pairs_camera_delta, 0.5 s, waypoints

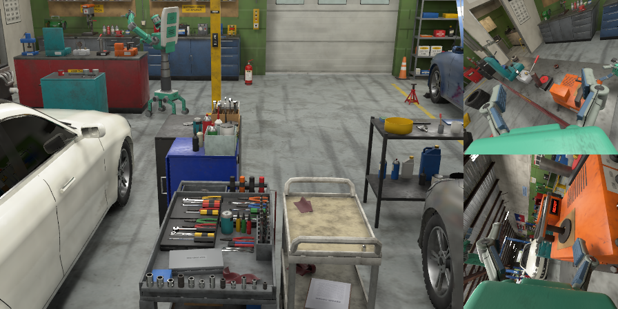R -1537 -1809 8253, -80 19 -57, -3 94 35, 110. L -1604 -2065 7731, -63 0 78, 78 -2 63, 116. Base. Camera 1643, 0 -94 -33

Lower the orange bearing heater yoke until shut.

R: position x=+48 y=-41 z=+5 rotation rx=+15.9 ry=-6.6 rz=+1.7 grip=+6 | L: position x=+0 y=+0 z=+0 rotation rx=+0.0 ry=+0.0 rz=+0.0 | base forward=+0 left=+0 turn_left=+0.0
